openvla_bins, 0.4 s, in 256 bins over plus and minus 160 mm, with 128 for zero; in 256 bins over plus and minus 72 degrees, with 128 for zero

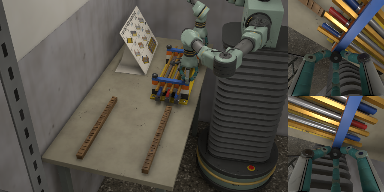R 322 -278 2090, 1 81 59, 47 -53 71, 26, tips 0 -23 146, 17 11 146, -18 10 146. L 227 -86 1824, 1 81 59, -74 -39 54, 26, tips 0 21 146, 18 -11 146, -17 -10 146. Base. Camera 1119, 0 -81 -58

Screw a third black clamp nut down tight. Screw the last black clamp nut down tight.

128 129 128 128 194 176 21 128 128 128 128 128 128 128 128 128 128 128 128 128 194 176 20 128 128 128 128 128 128 128 128 128 128 128 128
